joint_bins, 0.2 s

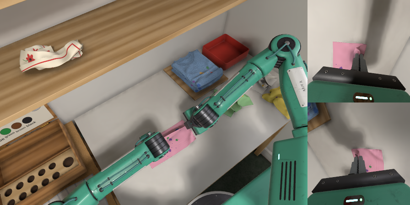R joints 110 28 -111 127 72 -75 14, 494 -69 65, 42 0 -91, -91 2 -42, 3. L joints 86 44 -86 132 64 -92 -4, 498 146 64, 42 0 -91, 91 -1 42, 2. Torso joints 473. Base. Camera 134 279 938, 52 -26 -81, -53 -84 -7

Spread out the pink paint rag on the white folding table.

123 126 124 137 114 126 143 0 122 129 123 137 115 128 137 2 128 128 128 128
